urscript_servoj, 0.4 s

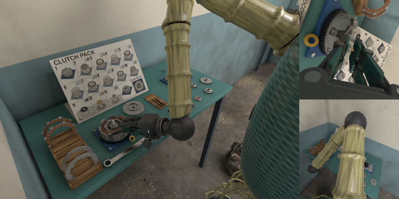R joints 116 -11 48 129 29 90 58, 572 185 83, 91 21 -36, 36 8 93, 13. Torso joints 639. Base. Camera 179 522 597, 51 -62 -60, -78 -63 -1
servoj([2.0322, -0.1837, 0.8327, 2.2556, 0.5050, 1.5703, 1.0117])
rq_move(225)
set_torso([0.639])
set_base([0.000, 0.000, 0.0000])

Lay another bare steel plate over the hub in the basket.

servoj([2.0524, -0.1069, 1.0618, 2.1194, 0.9354, 1.3104, 0.7762])
rq_move(209)
set_base([0.000, 0.000, 0.0001])
